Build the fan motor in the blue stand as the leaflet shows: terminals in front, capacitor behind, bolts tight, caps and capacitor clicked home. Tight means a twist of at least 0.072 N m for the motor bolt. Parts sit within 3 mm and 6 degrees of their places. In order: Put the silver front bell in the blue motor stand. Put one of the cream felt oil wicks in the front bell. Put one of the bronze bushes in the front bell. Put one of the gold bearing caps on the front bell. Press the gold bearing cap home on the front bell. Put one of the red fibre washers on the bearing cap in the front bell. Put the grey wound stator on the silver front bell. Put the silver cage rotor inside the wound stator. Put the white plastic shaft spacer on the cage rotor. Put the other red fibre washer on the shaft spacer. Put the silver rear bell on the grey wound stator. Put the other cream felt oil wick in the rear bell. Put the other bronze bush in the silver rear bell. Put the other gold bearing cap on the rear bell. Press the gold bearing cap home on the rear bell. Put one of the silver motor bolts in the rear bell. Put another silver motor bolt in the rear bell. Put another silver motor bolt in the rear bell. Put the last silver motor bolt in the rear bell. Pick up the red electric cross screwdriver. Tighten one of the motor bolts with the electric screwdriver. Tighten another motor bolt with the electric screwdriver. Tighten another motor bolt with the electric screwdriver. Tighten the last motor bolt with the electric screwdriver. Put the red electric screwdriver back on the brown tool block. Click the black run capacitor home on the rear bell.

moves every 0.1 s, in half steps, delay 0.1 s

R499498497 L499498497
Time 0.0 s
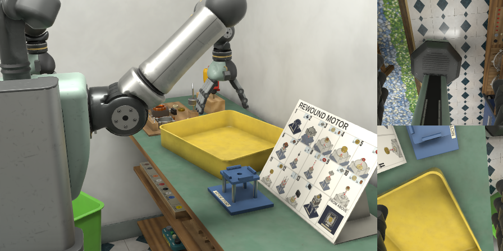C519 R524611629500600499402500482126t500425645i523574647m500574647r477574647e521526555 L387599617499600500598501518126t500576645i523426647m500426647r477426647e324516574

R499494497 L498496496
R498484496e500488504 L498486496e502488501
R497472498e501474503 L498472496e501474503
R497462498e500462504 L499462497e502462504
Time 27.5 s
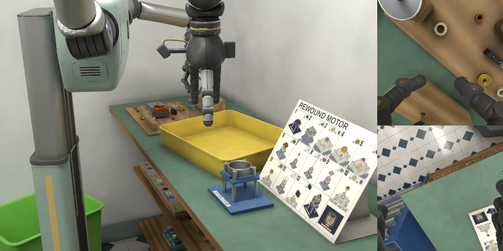C519 R507570495499600500500500600126t500425645i523574647m500574647r477574647e434486510 L500644806500600499414501551033t500526645i523397629m500475646r477401632e436548780

L439520608502490501500
L439524603503490499500
L440528602503492499500
L446532591500494500500
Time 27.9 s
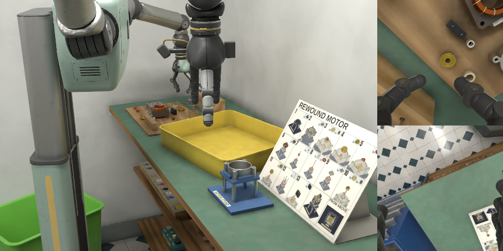C519 R507570495499600500500500600126t500425645i523574647m500574647r477574647e434486510 L487649829500600499411500545033t500526645i523397629m500475646r477401632e441547780

L459534573503494499500
L471538553503496499500e548532489
L485542526r500496496
L488542512500498500500
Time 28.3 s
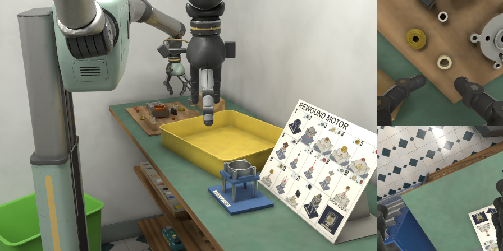C519 R507570495499600500500500600126t500425645i523574647m500574647r477574647e434486510 L482656840500600500410501543033t500526645i523397629m500475646r477401632e449550779

L493522500
hold
L497496498r500496496
hold
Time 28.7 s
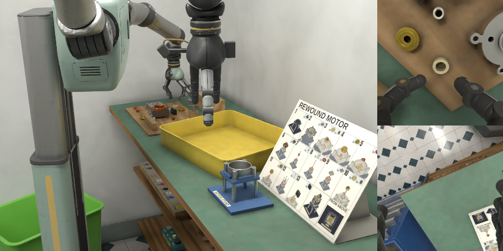C519 R507570495499600500500500600126t500425645i523574647m500574647r477574647e434486510 L480661841500600499409500542033t500526645i523397629m500475646r477401633e453554777

hold
hold
L499498497r500496496
L499498495
hold
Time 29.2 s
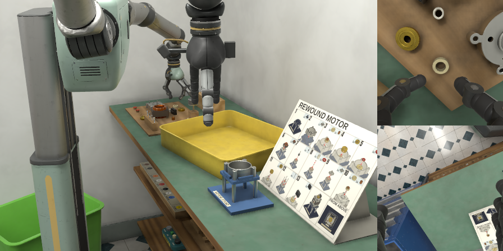C519 R507570495499600500500500600126t500425645i523574647m500574647r477574647e434486510 L481661841500600500409500542033t500526645i523397629m500475646r477402633e452554778

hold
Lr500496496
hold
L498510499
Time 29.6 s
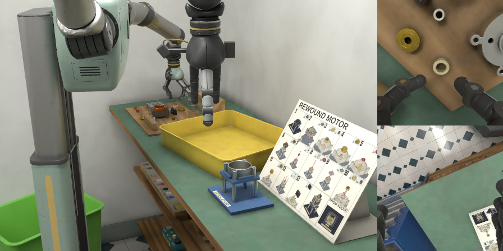C519 R507570495499600500500500600126t500425645i523574647m500574647r477574647e434486510 L480660841500600500409500542033t500526645i523397629m500475646r477402633e452554778

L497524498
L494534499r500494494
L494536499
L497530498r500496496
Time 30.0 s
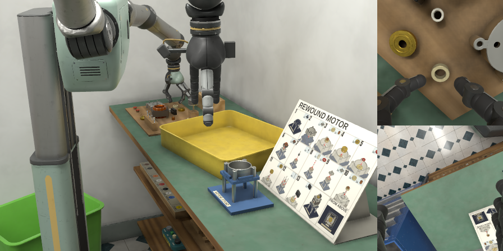C519 R507570495499600500500500600126t500425645i523574647m500574647r477574647e434486510 L480667841500600499409500542033t500526645i523397629m500475646r477401633e454558777

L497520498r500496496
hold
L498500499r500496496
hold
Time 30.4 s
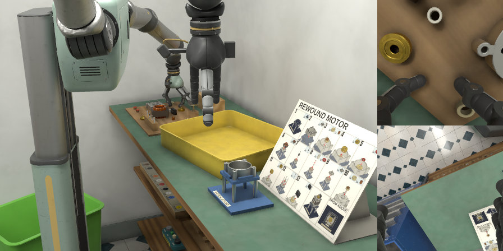C519 R507570495499600500500500600126t500425645i523574647m500574647r477574647e434486510 L480670840500600500409500542033t500526644i523397629m500475646r477402633e455560776

hold
L500476500
L499454502t500501501r500496496
L494444506502502501500
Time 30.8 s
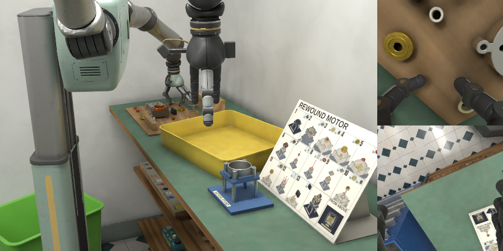C519 R507570495499600500500500600126t500425645i523574647m500574647r477574647e434486510 L480666841500600500409500542033t500526645i523397629m500475646r477402633e453557777

L490450513502506501500
L484468530500510500500
L479488548500514500500r500496496
L482502550500514500500
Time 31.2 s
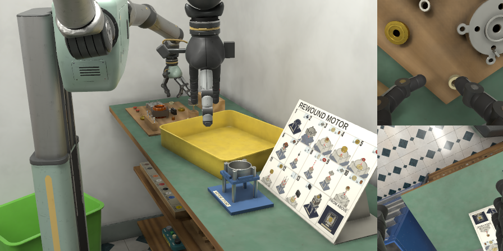C519 R507570495499600500500500600126t500425645i523574647m500574647r477574647e434486510 L477659847500600500412500548034t500527645i523397629m500475646r477402633e457559776

L485506545501510498500
L484504530500508500500
L487500513r500496496
hold
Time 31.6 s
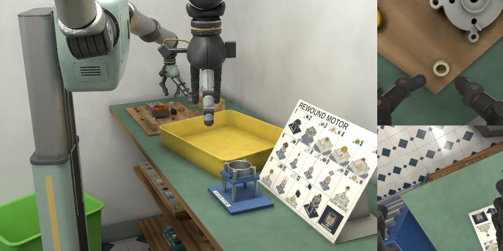C519 R507570495499600500500500600126t500425645i523574647m500574647r477574647e434486510 L474660854499600500416500554034t500527645i523397629m500475646r477402634e457570773

hold
hold
hold
L499512502r500496496
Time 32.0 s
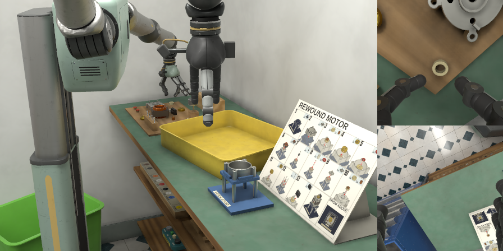C519 R507571495499600500500500600126t500425645i523574647m500574647r477574647e434486510 L475660854500600500415500553034t500527645i523397629m500475646r477403634e457570773

L496522502e477534491
L490522497e478532490
L493510496e488516493
Lr500496497e498502496
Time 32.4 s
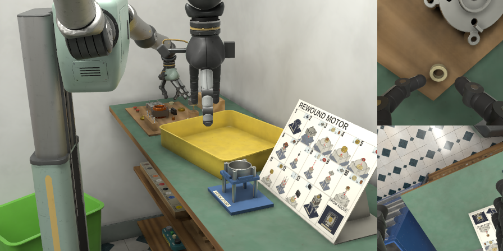C519 R507570495499600500500500600126t500425645i523574647m500574647r477574647e434486510 L474664855500600500415500553034t500527645i523397629m500475646r477403634e454576772

hold
L499498497
Lr500496496
hold
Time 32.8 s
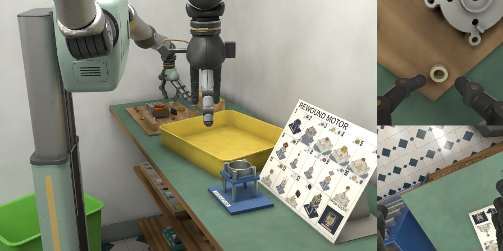C519 R507570495499600500500500600126t500425645i523574647m500574647r477574647e434486510 L474664854500600500415500553034t500527645i523397629m500475646r477401632e454576772

Lr500496497
hold
R499502497 Le499510495
R499504497 Lr500499499e499522490
R497506498
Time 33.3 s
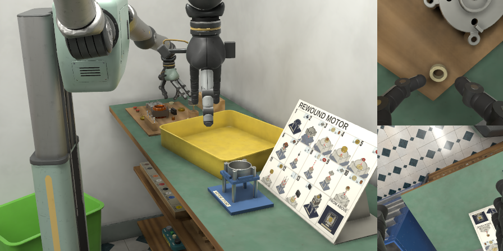C519 R507571495499600500500500600126t500425645i523574647m500574647r477574647e434486510 L474664855500600500415500553034t500527645i523397629m500475646r477397629e453578771

R497506498 Le492520493
R497508498 Le483520497
R497510498 Le483514502
R497512498
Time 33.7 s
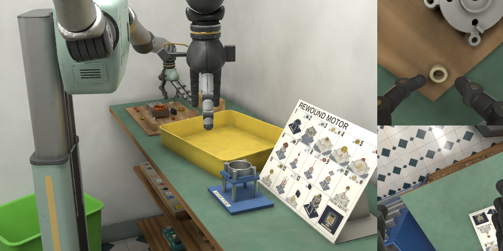C519 R507573495499600500500500600126t500425645i523574647m500574647r477574647e434488510 L474664854500600500415500553034t500527645i523397629m500475646r477398629e451581771

R498514499e502512501 Le487506506
R499516497e503514502
R497514498e502516501 Le490508506
R497514498e502516501 Le491504507
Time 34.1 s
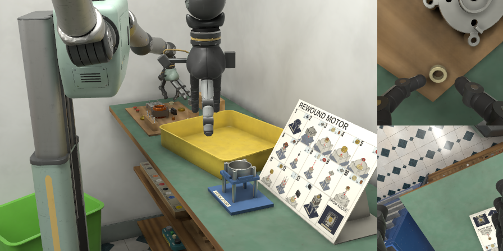C519 R507576495499600500500500600126t500425645i523574647m500574647r477574647e434491510 L474664854500600500415500553034t500527645i523397629m500475646r477398629e449583772

R497516498e502516501
R498514499e503514499 L498496499500500500500e495506504
R498514499e503514499 Le495504504
R498516496e503514499
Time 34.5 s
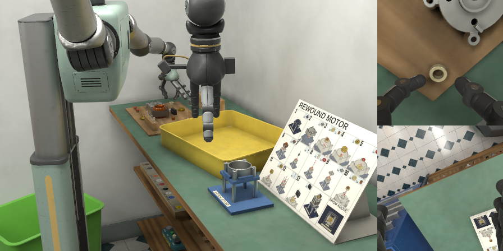C519 R507579495499600500500500600126t500425645i523574647m500574647r477574647e434494510 L474664855500600500415500553034t500527645i523397629m500475646r477398629e448584773

R498514496e502514501 Le495506504
R498510499e502512501
R497508498e500510500
R497508498e501506498
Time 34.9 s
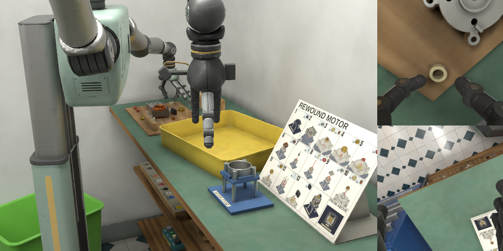C519 R507582495499600500500500600126t500425645i523574647m500574647r477574647e434497510 L474664855500600500415500553034t500527645i523397629m500475646r477398629e447586774

Re503506499
R498504499
hold
hold
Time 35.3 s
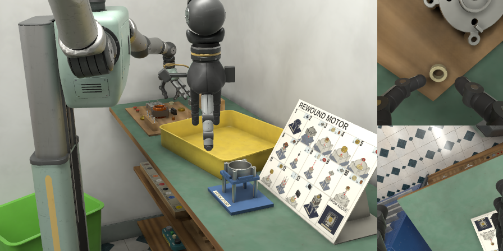C519 R507583495499600500500500600126t500425645i523574647m500574647r477574647e434498510 L474664855500600500415500553034t500527645i523397629m500475646r477398629e447586774

hold
L498492499502530501500
L499484497502558501500
L499480497500570500500
L500480500500566500500
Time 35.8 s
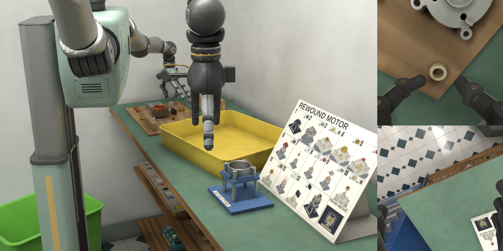C519 R507583495499600500500500600126t500425645i523574647m500574647r477574647e434498510 L474662855500600501433499575034t500527645i523397629m500475646r477398629e447585774

L498488499500540500500
L498494499
hold
hold
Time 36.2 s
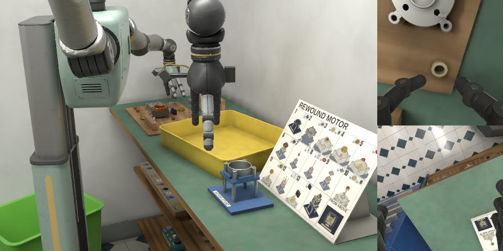C519 R507583495499600500500500600126t500425645i523574647m500574647r477574647e434498510 L474661855500600500454500589034t500527645i523397629m500475646r477398629e447584775

L498512499
L498526499
L501534498
L501534498
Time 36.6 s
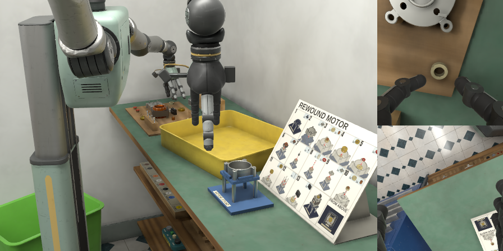C519 R507583495499600500500500600126t500425645i523574647m500574647r477574647e434498510 L474664855500600500454500589034t500527645i523397629m500475646r477398629e447584774

L501528498
L500518500
L498508499
hold
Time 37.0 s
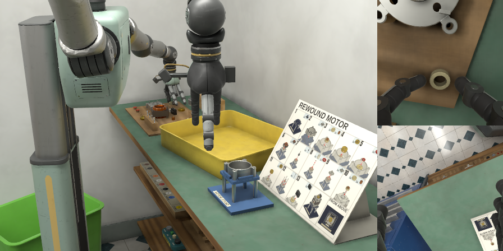C519 R507583495499600500500500600126t500425645i523574647m500574647r477574647e434498510 L475670855500600500453500588034t500527645i523397629m500475646r477398629e450585774

Lt500500499
hold
Lt500497499m500501500
Lt500495500m500504500
Lt500496500
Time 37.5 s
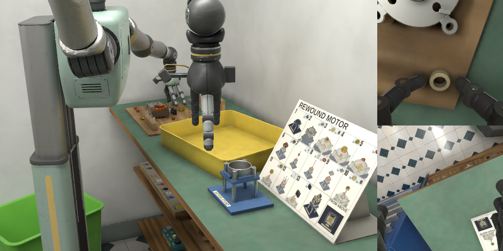C519 R507583495499600500500500600126t500425645i523574647m500574647r477574647e434498510 L475670855500600500454499589032t500525644i523397629m500476646r477398629e450585774

Lt500496500m500504500
Lt500496500m500504500
Lt500496500m500504500
Lt500496500m500504500
Lt500499500m500502500
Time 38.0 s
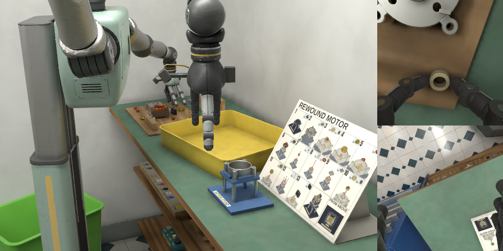C519 R507583495499600500500500600126t500425645i523574647m500574647r477574647e434498510 L475670855500600500453500589023t500520645i523397629m500480647r477398629e450585774

Lt500497499i500504504m500507498r500504503
Li500506505r500506505
L498498499t500495499i500506505m500508498r500506505
L498488499i500506505r500506505
L497476501i500506505r500506505
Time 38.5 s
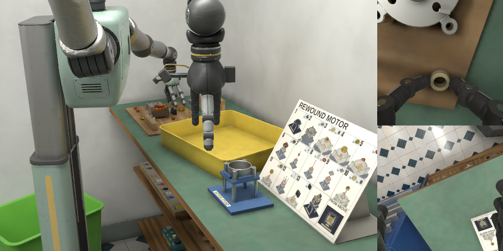C519 R507583495499600500500500600126t500425645i523574647m500574647r477574647e434498510 L475670855500600500454499589021t500520645i523403634m500481646r477404635e450585774

L499468506i500506505r500507505
L502468513t500495498i500503502r500504503
L503470518
L505470519501500498500e529472506
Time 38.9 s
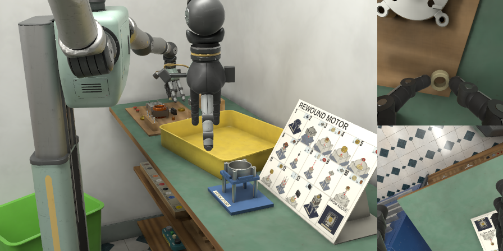C519 R507583495499600500500500600126t500425645i523574647m500574647r477574647e434498510 L475663858500600500453499589020t500519645i523408638m500481646r477409639e451582774

L505470512i500502501e532470505
L501472503500500500500i500503502e527478502
L498472496t500496499i500504502e524486498
L494470490e527486497
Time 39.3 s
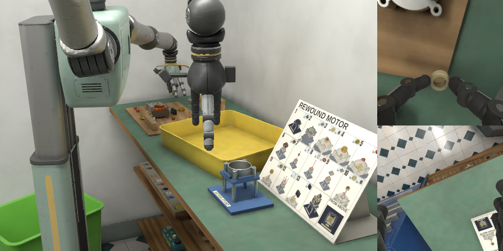C519 R507583495499600500500500600126t500425645i523574647m500574647r477574647e434498510 L476658860500600500454500589020t500519645i523411639m500481646r477409639e457577774

L494468483500498500500i500503502e527478497
L492470474500498500500i500504502e523472500
L489468463e515460502
L485468454502498501500e498446508
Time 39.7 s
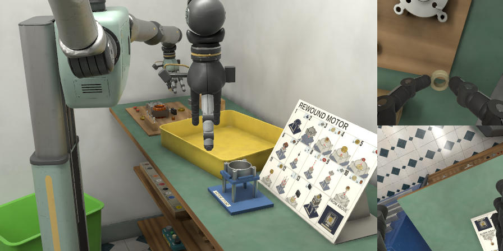C519 R507583495499600500500500600126t500425645i523574647m500574647r477574647e434498510 L475652855501600501453500588020t500520645i523415642m500481646r477409639e461570775

L482474452499498502500e464438518
L482480452
L487480460496502502500
L490478469499502502500
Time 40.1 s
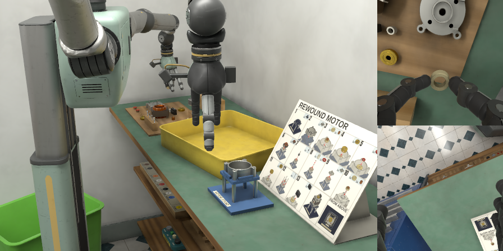C519 R507583495499600500500500600126t500425645i523574647m500574647r477574647e434498510 L472647846500600500453500588020t500520645i523416642m500481646r477409639e447559779

L495488481
hold
hold
hold
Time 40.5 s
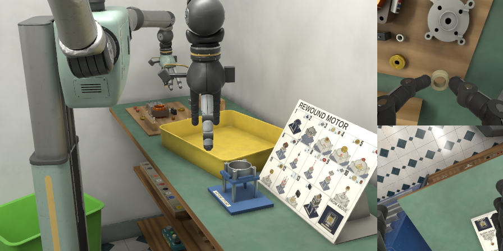C519 R507583495499600500500500600126t500425645i523574647m500574647r477574647e434498510 L472645844500600500453500588020t500520645i523416642m500481646r477409639e441558780

R497498498 L497496498
R495488497e500488500 L497486498e500488500
R495472497e502470501 L498470499e500472500
R498458496e502458501 L498456499e502460501
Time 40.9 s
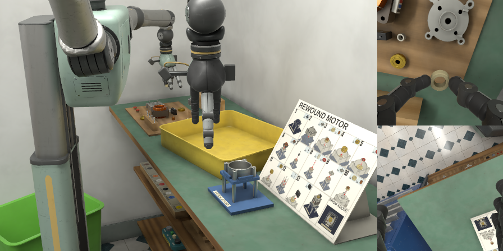C519 R507580495499600500500500600126t500425645i523574647m500574647r477574647e434495511 L472642844500600500453500588020t500520645i523416642m500481646r477409639e441556780

R499454497e502456501 L498452499e500458500
R498456499e502458501 L498454499e500458500
R498468499e502464497 L498464499e500462500
R497484498e502480497 L497482498e500478500
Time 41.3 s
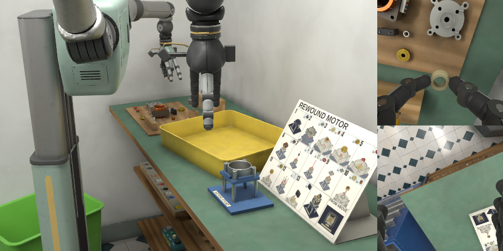C519 R507571495499600500500500600126t500425645i523574647m500574647r477574647e434486511 L472633844500600500453500588020t500520645i523416642m500481646r477409639e441547780

hold
hold
hold
hold
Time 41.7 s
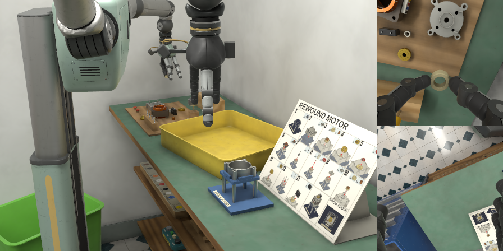C519 R507571495499600500500500600126t500425645i523574647m500574647r477574647e434486510 L472633844500600500453500588020t500520645i523416642m500481646r477409639e441546780

L510498483
L524498463
L539496442500502500500
L552498424
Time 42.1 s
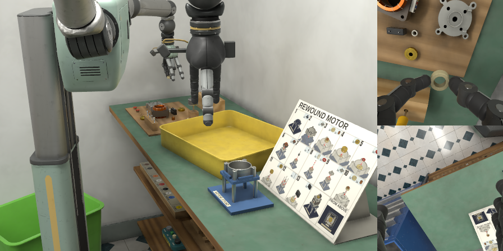C519 R507570495499600500500500600126t500425645i523574647m500574647r477574647e434485510 L477633837500600500454499589020t500520645i523416642m500481646r477409639e435546780

L566498407500504500500
L573500396500504500500
L574500395498504499500
L574500395498506499500
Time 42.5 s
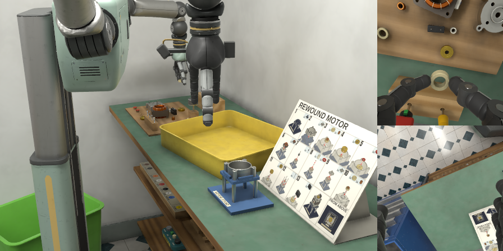C519 R507571495499600500500500600126t500425645i523574647m500574647r477574647e434485510 L492634816500600501456499590020t500520645i523416642m500481646r477409639e432546780

L575500393498506499500
L571500395498504499500
L572500394498506499500
L570500393498506499500
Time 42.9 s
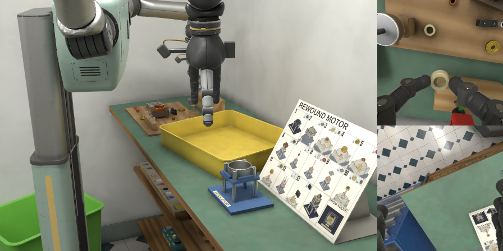C519 R507570495499600500500500600126t500425645i523574647m500574647r477574647e434485510 L509634793500600501460499592020t500520645i523416642m500481646r477409639e439545780

L567500391498506499500
L560502387499506502500
L552502384499506502500e567492488
L548500382498508499500e566492486
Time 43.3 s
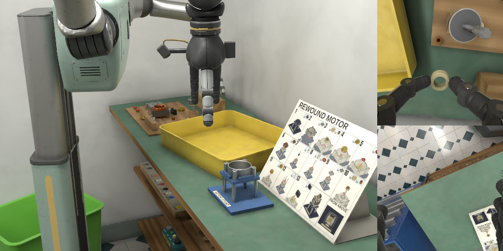C519 R507570495499600500500500600126t500425645i523574647m500574647r477574647e434485510 L522635768499600501464499593020t500520645i523416642m500481646r477409639e453544778

L543500379498508499500e568492482
L536502375500508500500e576494477
R498498499 L529500376500506500500e575494475
L522502372498506499500e576484466
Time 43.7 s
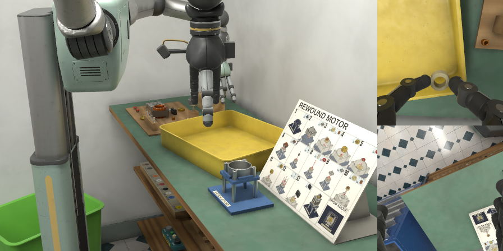C519 R507571495499600500500500600126t500425645i523574647m500574647r477574647e434485510 L530635741500600501469499595020t500520645i523416642m500481646r477409639e469543773

L513502371498508499500e576480461
L506500371500508500500e581482453
L499502372500506500500e581480445
L494502371498506499500e578480439
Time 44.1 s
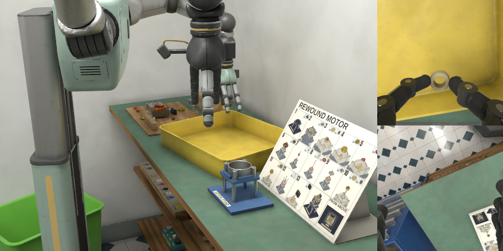C519 R507571495499600500500500600126t500425645i523574647m500574647r477574647e434485510 L533636713500600501474499597020t500520645i523416642m500481646r477409639e486538763

L491502374497508501500
L493500370497508501500
L493502370500506500500
L493502370500506500500e577484397
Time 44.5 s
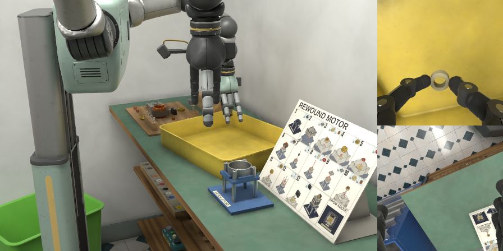C519 R507571495499600500500500600126t500425645i523574647m500574647r477574647e434486511 L531637685500600501479499598020t500520645i523416642m500481646r477409639e503538746

L495502370498506499500e568478392
L497502371498506499500e560492387
L497504375499506502500e549510389
L501502373497506501500e540512384
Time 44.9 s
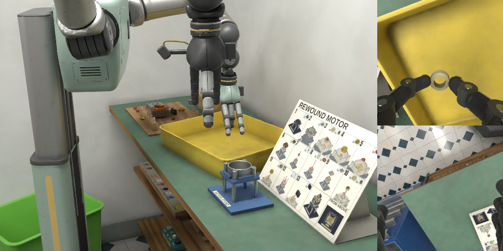C519 R507571494499600500500500600126t500425645i523574647m500574647r477574647e434486510 L531638657500600501484499599020t500520645i523416642m500481646r477409639e516536721

L501502375498506499500e531510381
L502500374498506499500e521490373
L503504372e512490370
L508502372498504499500e501502368
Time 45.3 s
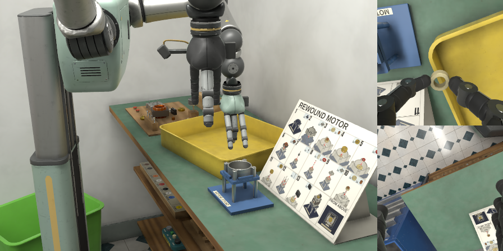C519 R507571494499600500500500600126t500425645i523574647m500574647r477574647e434485510 L532639629500600500487500599020t500520645i523416642m500481646r477409639e521535694

L508502380498504499500e492510379
L508502391498504499500
L507502414
L504500438498502499500
